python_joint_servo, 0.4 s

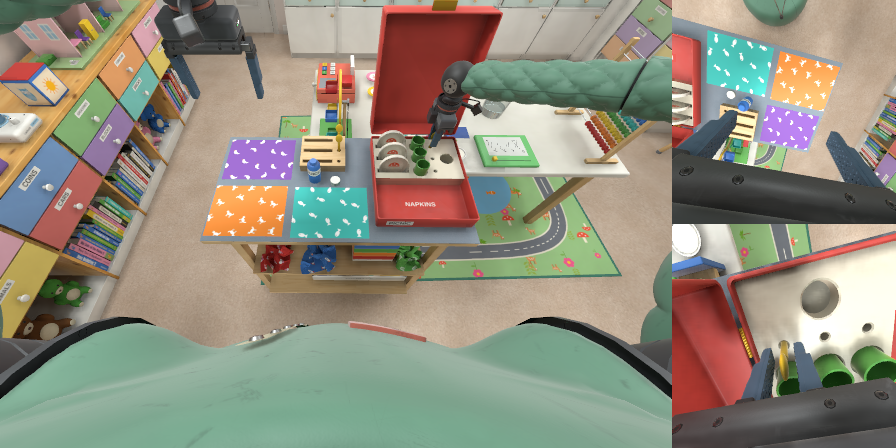R joints 86 50 -108 94 86 -69 -45, 809 -332 832, 0 0 -100, -100 1 0, 25. L joints 92 56 -78 130 -81 100 -105, 579 202 1163, 0 0 -100, 0 100 0, 110. Torso joints 715. Base. Head 0 60. Camera 130 0 1456, 49 0 -87, 0 -100 0
right.servo_j([1.505, 0.872, -1.888, 1.635, 1.495, -1.203, -0.778])
right.gripper.move(0.025)
left.servo_j([1.605, 0.969, -1.356, 2.267, -1.410, 1.741, -1.828])
left.gripper.move(0.110)
torso.move(0.715)
base.move(0.000, 0.000, 0.000)
head.move(0.000, 1.051)

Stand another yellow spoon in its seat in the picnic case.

right.servo_j([1.524, 0.876, -1.893, 1.645, 1.506, -1.212, -0.777])
left.servo_j([1.608, 0.968, -1.354, 2.266, -1.405, 1.743, -1.828])
torso.move(0.712)
